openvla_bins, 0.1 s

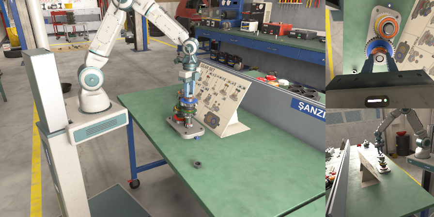R 128 -73 1164, 2 90 43, 69 -32 65, 31. Base. Camera 644, -2 -90 -43

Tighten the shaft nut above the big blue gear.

128 128 128 129 166 145 54 128 128 128
